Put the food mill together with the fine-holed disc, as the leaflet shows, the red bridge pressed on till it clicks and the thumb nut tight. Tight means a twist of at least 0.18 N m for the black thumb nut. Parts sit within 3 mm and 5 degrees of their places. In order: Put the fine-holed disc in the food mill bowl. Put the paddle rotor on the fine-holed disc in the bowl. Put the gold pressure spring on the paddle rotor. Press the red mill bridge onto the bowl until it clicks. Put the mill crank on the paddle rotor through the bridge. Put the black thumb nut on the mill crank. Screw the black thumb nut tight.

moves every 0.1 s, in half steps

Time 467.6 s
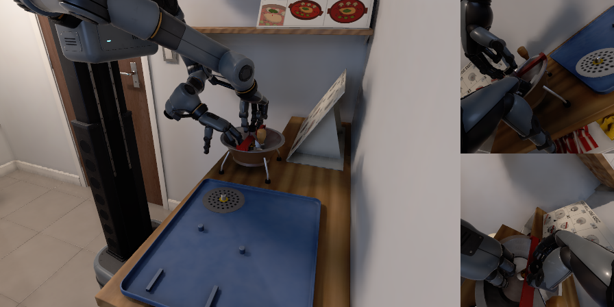C527 R515579455500600499558501581035t517521623i526572624m506572625r487540567e433491396 L490604458516598494406517528096t517513622i529393623m506393624r482393621e464555558

R502502499498466501500e497558503
R502502495498440501500
R505502496502424499500t500503500i500498500m500497500 Lm500507502
R504502500502430499500t500508500i499492500m500491500
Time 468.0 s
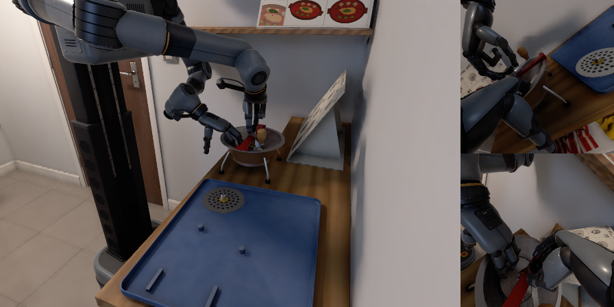C527 R515579454500600499523501597034t517521623i526572624m506572625r487540567e434504400 L490604458517598495406517528096t517513622i529393623m506392624r482393621e464556558

R503502501500444500500t500501500i500499500m500499500
R502500499500466500500t501506499i500498500m500497499r500500499
R504500498500486500500t501514497i500496499m500496498r500500497
R504502498498498501500t502523493i499490497m500491496
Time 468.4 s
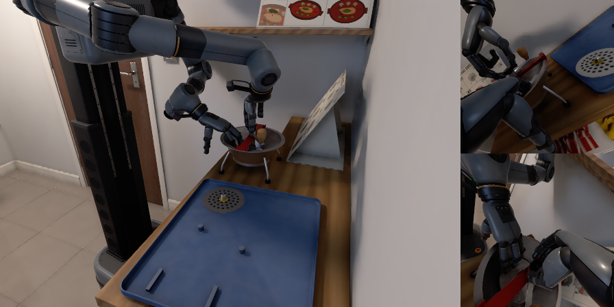C527 R515579454501600499495501600023t518527623i525566624m506567624r487540565e438507407 L491604458517598495406518528096t517513622i529393623m506393624r482393621e464556558

R504502500498510501500t501520494m500492497r500500497
R503500503500530500500t501520494i499492498m500489496r500500497
R503500501500550500500m500488496r500500497
R503502501498566501500r500500497e470474452
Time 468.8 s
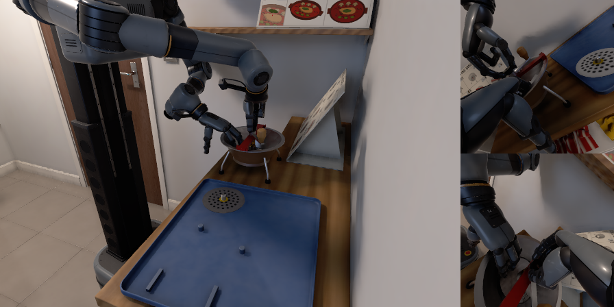C527 R515579455500600498523501597020t517528623i525564624m506567624r487540561e435506401 L491604458517598495406518528096t517513622i529393623m506393624r482393621e464556558

R504502500498574501500r500500497e479448459
R504502500500570500500e485434469
R504502498500562500500i500494498r500501498
R504502498501556502500e490468487
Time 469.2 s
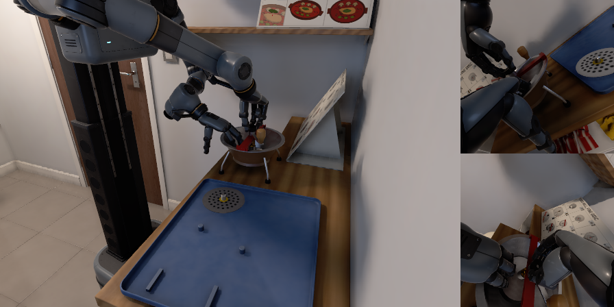C527 R515579455500600498567502574020t517528623i525564623m506567624r487541558e432493395 L490604458517598495406517528096t517513622i529393623m506393625r482393621e464556558

R503502501501556502500e480510482 Lm500507502
R503502501501562502500r500501499
R503502501500568500500 Lm500507502
R503502501500576500500
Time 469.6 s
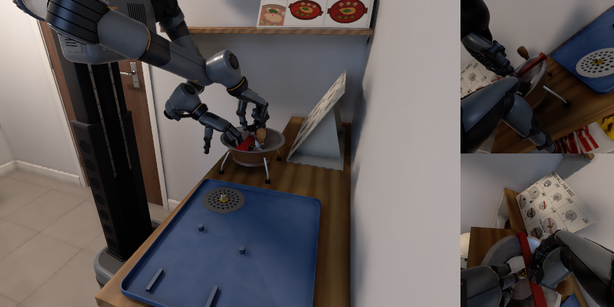C527 R515579455499600499591501541020t517528623i525564623m506567624r487542557e428500392 L491604458517598495406518528096t517513622i529393623m506393625r482393621e464555558

R504500500498588501500
R504500500498598501500e511558532
R504500500498600501500
R504500500498602501500e536540561
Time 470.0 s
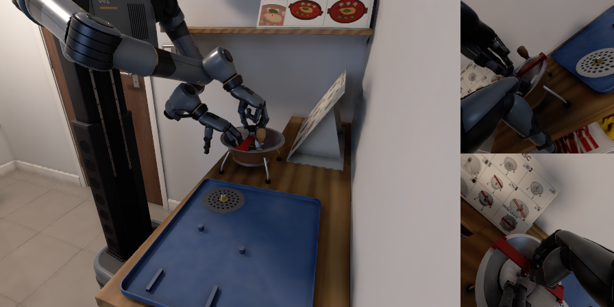C527 R516579455499600501596501472020t517529623i525564623m506567624r487542557e429513398 L491604458517598495406518528096t517513622i529393623m506393625r482393621e464555558

R504500498499602503500
R504500498497600503500
R504498498497600503500t503520494r500501499e541528589 Lm500506502
R502498499497598503500e538512588
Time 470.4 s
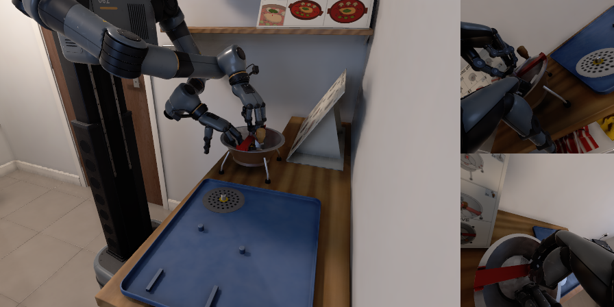C527 R517579455501600501541501409020t517529623i525564623m506567624r486543557e437520415 L491604458517598495406518528096t517513622i529393623m506393625r482393621e464556558

R500498500499580503500e535490570
R500498500499558503500e530472548
R500498500499532503500
hold
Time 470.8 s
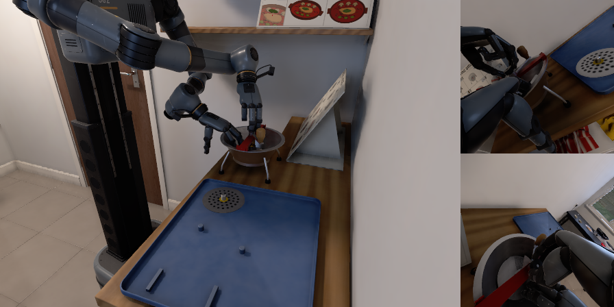C527 R517579455501600501506501400020t518530623i525565623m506568624r486543556e443518425 L491604458517598495406518528096t517513622i529393623m506393625r482393621e464555558

hold
Rt501513496i500495499m500490497
Rt500504499i500498500m500497499
Rt500499500i500501500m500501500
Rt500499500i500501500m500501500
R500500500t500498500i500502500m500501500
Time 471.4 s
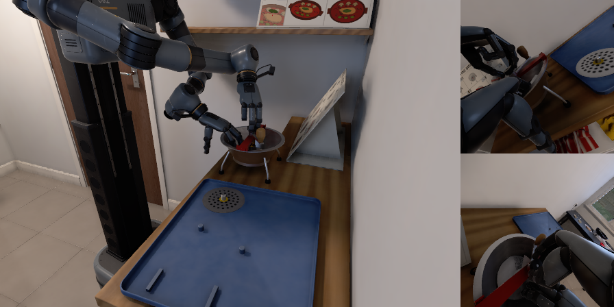C527 R517579455500600501506501400024t518528623i525567624m506570625r486543556e443518426 L491604458517598495406518528096t517513622i529393623m506393625r482393621e464555558

Rt500498500i500502500m500502500
Rt500494500i500504500m500504499r500499502 Lm500506502
Ri501506500r500498506
Rt499495500i501506500m500501499r500497507
Ri500502500m500499500r500498506 Lm500506501
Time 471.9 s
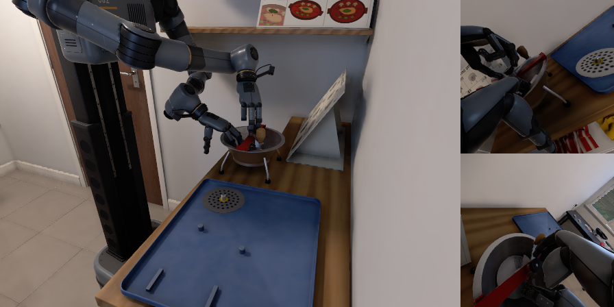C527 R517579455500600501506501400034t518523623i526572624m506574624r487541560e443518426 L490604458517598495406518528096t517513622i529393623m506393625r482393621e464555558

R502502499500496500500i500499500r500500505
R502502499500474500500r500500503
R502502499501450502500e489486453
R501502497503426501500r500500501
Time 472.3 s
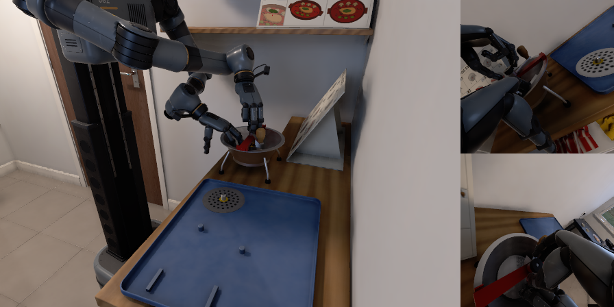C527 R517579455500600501526501403035t517521623i526573624m506573624r487540566e442516420 L491604458517598494406517528096t517513622i529393623m506393624r482393621e464556558

R499502498502408499500e472468416 Lm500506502
R498502501502400499500
R498502501503398501500
R498504501503398501500e461464430
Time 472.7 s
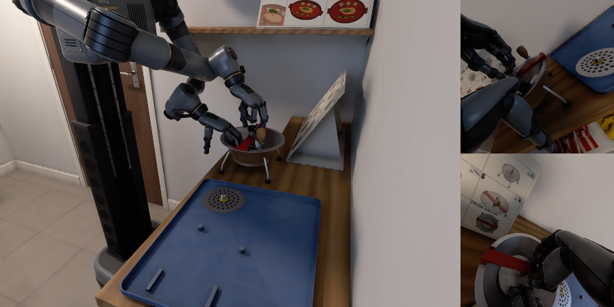C527 R516579455499600500584501446035t517521623i526573624m506573624r487540567e435510403 L490604458517598495406517528096t517513622i529393623m506393624r482393621e464555558

R499502498502398499500
R501502497504400498500e470456452
R501502497504404500500
R501500497504416500500
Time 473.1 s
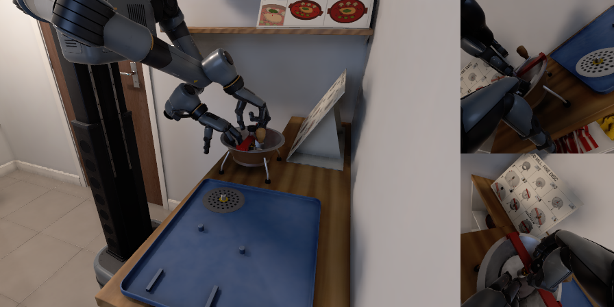C527 R515579455499600499599501511035t517521623i526573624m506573624r487540567e429500393 L490604458517598495406517528096t517513622i529393623m506392624r482393621e464556558

R501500497504428500500e515430505
R503502497503436501500
R507500495502446499500e531432533 Lm500507503
R509498496501456497500e513480516
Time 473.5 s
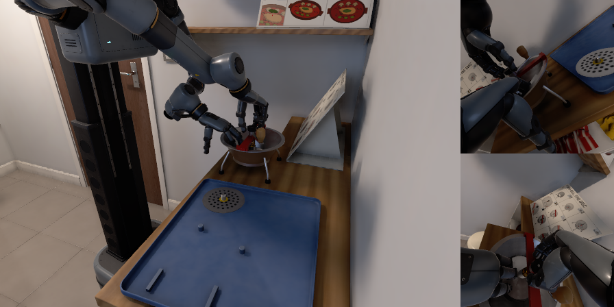C527 R515580455499600499577501564035t517521623i526573624m506573624r487540567e434485397 L491604458517598495406517528096t517513622i529393623m506393624r482393621e464555558

R504500498500460500500e499532498
R500502500500460500500e489560489
R501502497500454500500e486576493
R505502496500436500500e502584516 Lm500507501
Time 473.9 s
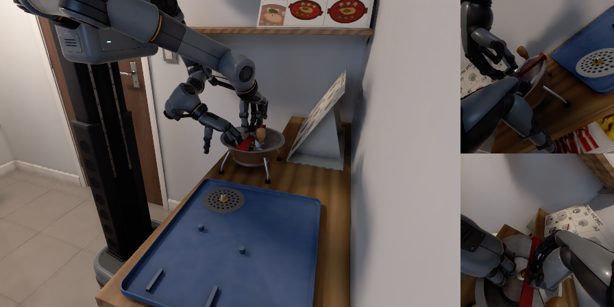C527 R515579455500600499552501585035t517521623i526573624m506573624r487540567e432496396 L490604458517598495406518528096t517513622i529393623m506393625r482393621e464555558

R505502496501420502500
R504500498500424500500
R503502501500436500500t500501500m500499500
R502502499500460500500t500504500i500497500m500495500
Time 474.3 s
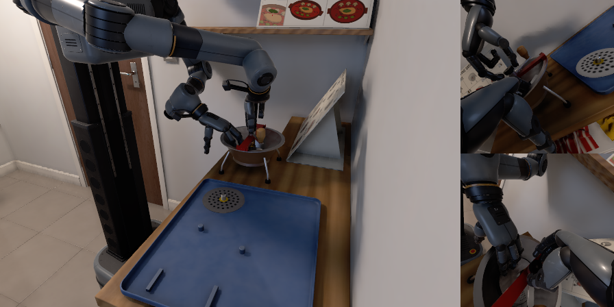C527 R515579455501600499500501600035t517521623i526573624m506572624r487540567e438506406 L491604458517598495406518528096t517513622i529393623m506393625r482393621e464555558

hold
Ri500496500m500495500 Lm500506502
Rt500498500i500497500m500495500
Ri500497500m500495500
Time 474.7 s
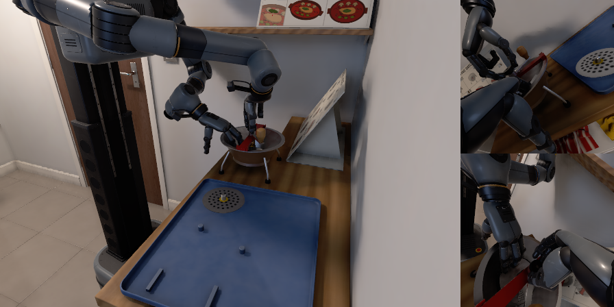C527 R515579454501600499494501600027t517524623i525569624m506567625r487540567e439507407 L491604458517598495406518528096t517513622i529393623m506393625r482393621e464555558

Ri500497500m500499500
Ri500497501m500501500
Ri500497501
Ri500496500
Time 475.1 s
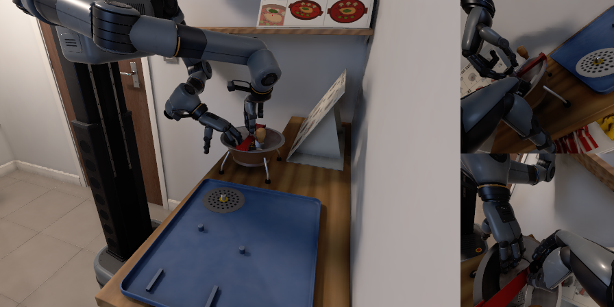C527 R515579454501600499494501600028t517521623i525565625m506566625r487540567e439507407 L490604458517598495406517528096t517513622i529393623m506393625r482393621e464555558

Ri499494500
Ri500498500m500499500
Rt501511498i500494498m500494498r500500499
Rt502524494i499488495m500488495r500500497
Rt503529491i499485494m500487494
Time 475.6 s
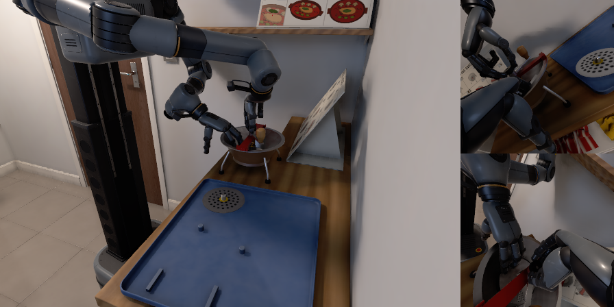C527 R515580455501600499494501600022t517525623i525562625m506564624r487540566e439507407 L490604458517598495406517528096t517513622i529393623m506393625r482393621e464555558

R504500498500522500500t502522494i499488496m500490496r500500497
R504500500500548500500t502525492i499486495m500487495r500500497
R504500498498566501500t502522494i499488496m500488496r500500497e467472446
R504502498498578501500r500500497
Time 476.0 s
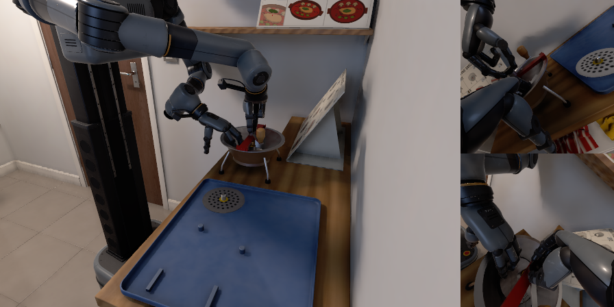C527 R515579455500600498525502597020t516526623i525561624m506564624r487540562e434504400 L490604458517598495406518528096t517513622i529393623m506393625r482393621e464556558

R504502498500576500500t503525492i499487495m500487494r500500497
R503502497502566499500t504528490i499485494m500485493 Lm500507501
R503502497501560502500t505532488i499483494m500483492r500501498e486474482
R501502497501560502500t506532488i499484494r500501498e480510482
